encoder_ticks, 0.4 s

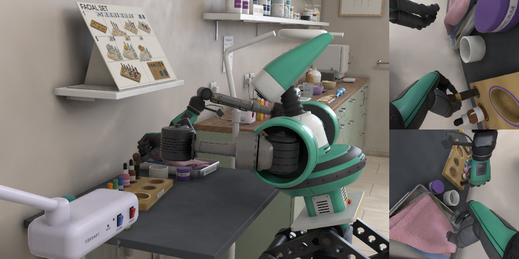R joints 104 62 -71 98 -88 72 130, 616 -261 892, 34 -28 -90, 25 95 -20, 26, tips 15 26 124, 21 68 125, 4 67 125, -13 67 122, -27 70 109. L joints 110 16 -94 92 31 -74 19, 675 -25 870, 61 52 -60, -65 76 1, 9, tips 16 -29 124, 16 -60 126, 7 -45 62, -10 -43 56, -22 -42 50. Torso joints 111. Base. Camera -240 1652 1343, 38 -91 -18, -92 -39 2
3232,2755,1239,3160,1052,2867,3526,26,15,26,124,21,68,125,4,67,125,-13,67,122,-27,70,109,3303,2224,981,3092,2401,1210,2261,9,16,-29,124,16,-60,126,7,-45,62,-10,-43,56,-22,-42,50,111,0,0,2048

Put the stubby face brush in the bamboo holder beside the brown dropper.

3231,2755,1239,3159,1052,2867,3526,26,15,26,124,21,67,125,4,67,125,-13,68,122,-27,69,109,3299,2224,982,3085,2407,1215,2256,0,18,-45,120,18,-45,120,7,-45,62,-10,-43,56,-22,-42,50,112,0,0,2048
